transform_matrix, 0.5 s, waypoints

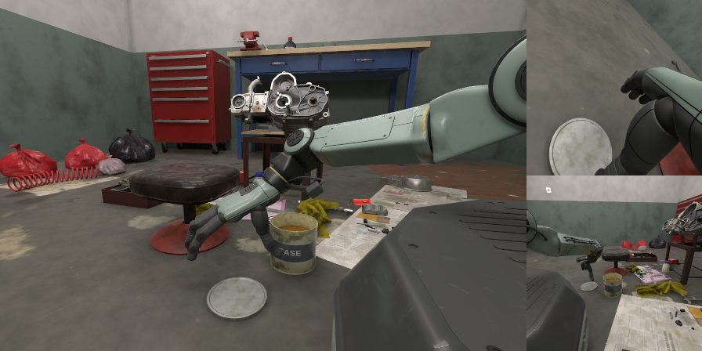R 250 471 101, -3 11 -99, -42 90 11, 115, tips 19 -32 136, 27 144 136, 5 144 138, -17 145 133. Camera -202 313 380, 95 21 -22, 22 -98 0
matrix: -0.906 -0.422 -0.026 0.250 -0.422 0.900 0.112 0.471 -0.024 0.112 -0.993 0.101; gripper: 0.115; thumb: 0.019 -0.032 0.136; index: 0.027 0.144 0.136; middle: 0.005 0.144 0.138; ring: -0.017 0.145 0.133

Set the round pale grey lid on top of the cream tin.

matrix: -0.901 -0.428 0.067 0.254 -0.426 0.904 0.047 0.470 -0.081 0.013 -0.997 0.007; thumb: 0.019 -0.027 0.139; index: 0.028 0.139 0.140; middle: 0.005 0.139 0.141; ring: -0.017 0.140 0.136
